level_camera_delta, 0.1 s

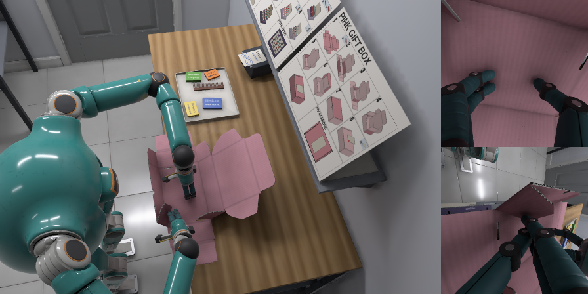R -81 1265 441, -23 72 65, -23 -69 69, 0, tips 0 24 142, 12 19 157, -12 23 158. L -48 1280 581, 2 100 0, -36 1 93, 59, tips 0 39 146, 12 -37 147, -12 -38 147. Base. Camera 2120, 6 86 51, 100 -7 0

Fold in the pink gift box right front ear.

R489505507497497500500t500513491i500491498m500491499 L499510501501500500510t500504501i500488502m500500499 B500500500
